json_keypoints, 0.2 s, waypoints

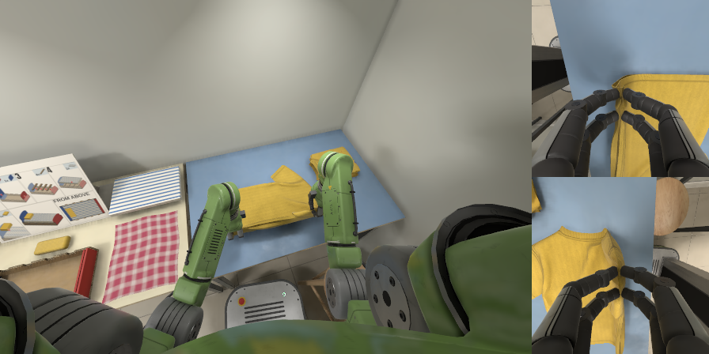R 382 -251 913, -6 -1 -100, -99 -9 6, 0, tips 18 -9 145, 18 7 144, -18 8 145, -18 -8 145. L 359 70 870, -3 0 -100, 100 9 -3, 1, tips 19 9 145, 18 -8 145, -18 -8 145, -18 8 145. Base. Head -8 56. Camera 102 -10 1597, 55 -8 -83, -14 -99 0
{"right": {"points": [389.0, -249.9, 1033.2, 392.0, -250.2, 912.8, 372.1, -252.0, 914.0], "thumb": [17.6, -9.1, 144.9], "index": [18.4, 6.8, 144.2], "middle": [-18.4, 7.7, 144.6], "ring": [-18.4, -7.9, 144.5]}, "left": {"points": [363.2, 70.7, 989.6, 369.6, 71.3, 869.3, 348.7, 69.3, 870.1], "thumb": [19.1, 9.0, 145.1], "index": [18.4, -8.1, 144.8], "middle": [-18.4, -8.2, 144.8], "ring": [-18.4, 8.2, 144.9]}, "base": [0.0, 0.0, 0.000], "head": [-0.140, 0.978]}

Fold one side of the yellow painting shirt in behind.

{"right": {"points": [384.7, -250.6, 1020.2, 382.2, -251.1, 899.8, 362.4, -252.9, 901.8], "thumb": [18.5, 13.5, 132.0], "index": [18.4, -23.9, 124.2], "middle": [-18.4, -24.1, 124.5], "ring": [-18.4, 24.0, 123.6]}, "left": {"points": [359.0, 70.0, 977.9, 360.4, 70.1, 857.5, 340.6, 68.4, 858.9], "thumb": [17.9, -14.5, 131.4], "index": [18.4, 24.6, 123.6], "middle": [-18.4, 23.2, 124.4], "ring": [-18.4, -25.0, 123.1]}, "head": [-0.143, 0.978]}
